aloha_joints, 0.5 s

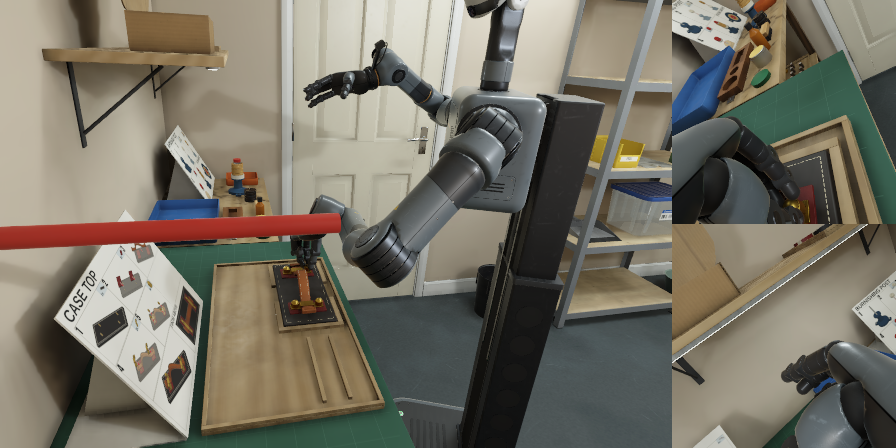R joints 9 81 21 136 -103 53 -75, 460 -118 1330, 35 85 -40, 91 -40 -5, 96, tips 17 -13 122, 29 106 123, 6 107 125, -18 107 121. L joints 35 44 -72 113 22 -51 40, 470 0 874, 0 2 -100, -72 69 1, 6, tips 17 -35 123, 24 -57 124, 6 -58 124, -13 -40 63. Torso joints 752. Base. Camera 218 1036 1440, 15 -91 -38, -98 -19 5
[0.602, 0.762, -1.253, 1.969, 0.390, -0.896, 0.705, 0.07, 0.017, -0.035, 0.123, 0.024, -0.057, 0.124, 0.006, -0.058, 0.124, -0.013, -0.040, 0.063, 0.155, 1.406, 0.362, 2.381, -1.804, 0.917, -1.304, 1.00, 0.017, -0.013, 0.122, 0.029, 0.106, 0.123, 0.006, 0.107, 0.125, -0.018, 0.107, 0.121, 0.752, 0.000, 0.000, 0.000]

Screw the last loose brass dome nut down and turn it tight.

[1.037, 0.816, -1.469, 1.791, 1.545, -0.662, -0.595, 0.00, 0.018, -0.042, 0.121, 0.024, -0.054, 0.123, 0.006, -0.054, 0.123, -0.013, -0.040, 0.063, 0.169, 1.415, 0.345, 2.374, -1.804, 0.913, -1.301, 1.00, 0.017, -0.013, 0.122, 0.029, 0.106, 0.124, 0.006, 0.107, 0.125, -0.018, 0.107, 0.121, 0.751, 0.000, 0.000, 0.000]
